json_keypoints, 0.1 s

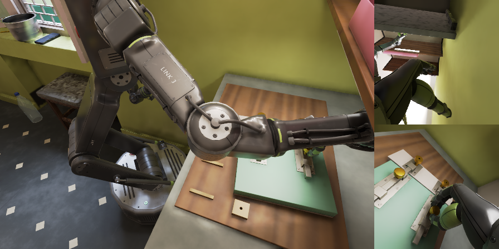R 437 -522 884, -1 -2 -100, 55 84 -2, 17, tips 14 31 123, 24 62 125, 6 64 125, -10 40 63, -21 39 58. L 228 188 797, 62 28 73, -45 89 3, 96, tips 15 12 123, 21 -106 124, 4 -106 125, -13 -107 122, -28 -104 102. Base. Camera -2 -711 1344, 24 65 -72, 92 -38 -3
{"right": {"points": [438.9, -519.9, 1003.9, 427.2, -537.4, 884.3, 447.7, -506.1, 883.6], "thumb": [14.1, 30.5, 123.5], "index": [24.0, 62.0, 124.9], "middle": [6.0, 63.9, 124.5], "ring": [-10.1, 40.4, 63.4], "little": [-21.0, 38.9, 57.5]}, "left": {"points": [153.6, 154.0, 709.8, 202.1, 239.9, 799.4, 254.1, 136.3, 795.4], "thumb": [15.0, 12.1, 123.1], "index": [21.1, -105.7, 124.2], "middle": [4.0, -106.3, 125.3], "ring": [-12.5, -106.9, 121.6], "little": [-28.1, -104.4, 102.2]}, "base": [0.0, 0.0, 0.000]}

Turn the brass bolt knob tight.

{"right": {"points": [438.6, -521.2, 1004.9, 427.2, -528.0, 885.1, 446.0, -515.8, 884.7], "thumb": [17.1, 45.9, 118.7], "index": [21.8, 53.4, 122.1], "middle": [5.4, 55.4, 121.5], "ring": [-10.1, 40.4, 60.5], "little": [-20.3, 39.3, 55.9]}, "left": {"points": [152.9, 153.7, 710.0, 201.4, 239.6, 799.6, 253.4, 136.0, 795.8]}, "base": [-0.1, -0.1, 0.000]}
